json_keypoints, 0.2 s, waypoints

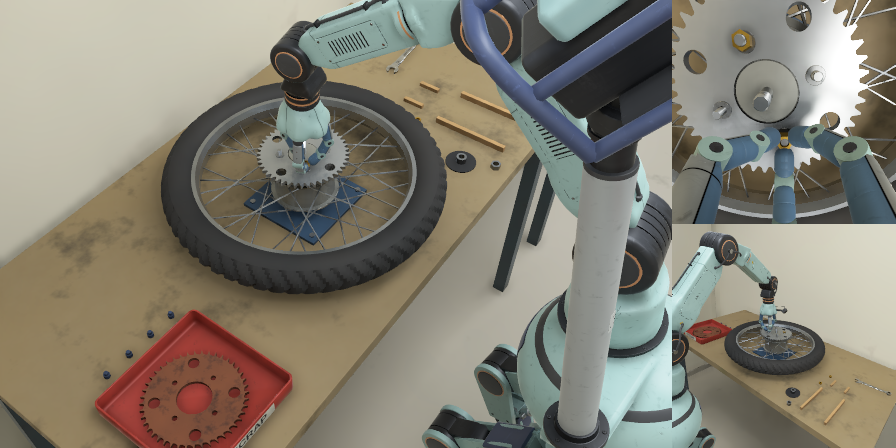R 518 83 152, 4 -4 -100, -100 3 -5, 10, tips 0 -12 146, 12 6 146, -11 6 146. Base. Camera -168 777 1083, 44 -49 -75, -76 -66 -1
{"arm": {"points": [512.5, 87.7, 271.3, 532.6, 82.4, 152.2, 503.1, 83.4, 150.8], "thumb": [0.0, -12.4, 146.3], "index": [11.8, 6.1, 146.4], "middle": [-10.8, 6.5, 146.1]}, "base": [0.0, 0.0, 0.000]}

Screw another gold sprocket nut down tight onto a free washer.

{"arm": {"points": [509.0, 90.3, 267.8, 527.9, 82.7, 149.1, 507.9, 83.4, 147.6], "thumb": [0.0, -10.4, 145.2], "index": [8.0, 4.5, 144.0], "middle": [-7.4, 3.6, 144.1]}, "base": [0.0, 0.1, 0.000]}
